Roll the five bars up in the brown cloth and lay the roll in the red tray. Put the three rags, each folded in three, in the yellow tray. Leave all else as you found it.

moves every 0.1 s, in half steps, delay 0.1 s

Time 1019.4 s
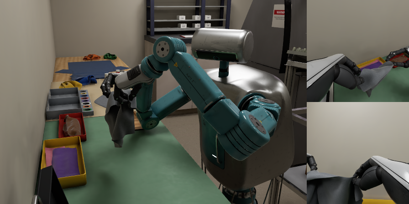C519 R461580507485541410411454494000t516543623i520556625m504553624e492634590 L478572469491584554597495524000t516460623i522446625m504446625e551578413

R501518498494502477500e505506495 L489476513468494514500
R503522495494502477500e506510490 L488478519468494512500
R503522495494500477500e502506500 L487478522468494512500
R503522495494500477500e498500509 L487480524468494514500
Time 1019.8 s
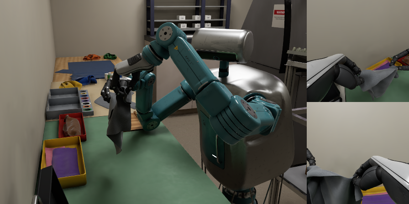C519 R462585506491540409405470497000t516543623i520556625m504553624e493636590 L475567472481593532595510528000t516460623i522446625m504446625e546571417

R503522495494502477500e501502504 L487480524468494514500
R503522495494502477500e505506497 L487480524466494514500
R502522493496502476500e502504501 L487482524468494512500
R503520495495502479500e498496509 L489484521470494511500
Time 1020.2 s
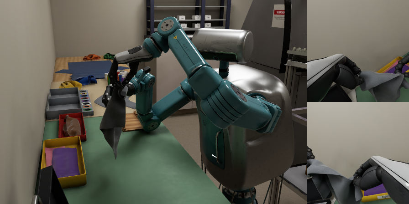C519 R463589505497537407401487499000t516543623i520556625m504553624e494636590 L472563476470595508592527528000t516460623i522446625m504446625e542563424

R501518496495500481500e500500508 L490486519474494510500
R501512498497500486500 L493490514483498508500
R501506498 L496494507491500504500
R501502498500500498500
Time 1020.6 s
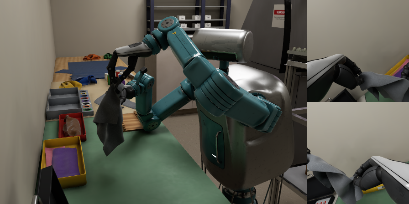C519 R463592504500534406400500499000t516543623i520556625m504553624e494637591 L470560478464593491589537525000t516460623i522446625m504446625e539557430

hold
hold
hold
hold
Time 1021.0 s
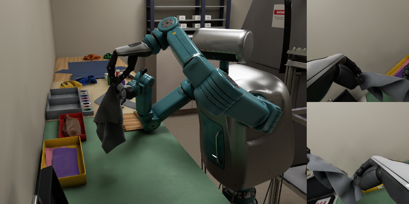C519 R463593504501534406400500499000t516543623i520556625m504553624e494637591 L470560478464593490589537525000t516460623i522446625m504446625e538557430

hold
hold
hold
hold
